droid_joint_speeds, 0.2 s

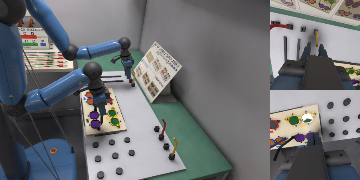R joints 1 -11 134 0 -111 -1, 379 -219 931, 21 0 -98, 0 -100 0, 7. L joints -7 23 87 -1 -98 7, 610 153 907, 21 -1 -98, 0 -100 1, 30. Torso joints 708. Base. Camera 253 -875 1503, 32 78 -54, 95 -30 13

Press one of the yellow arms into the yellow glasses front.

[0.00, 0.00, 0.00, 0.00, 0.00, 0.00, 1.00, 0.05, 0.04, -0.07, 0.01, 0.03, -0.04, 0.68, 0.000, 0.000, 0.000, 0.00]
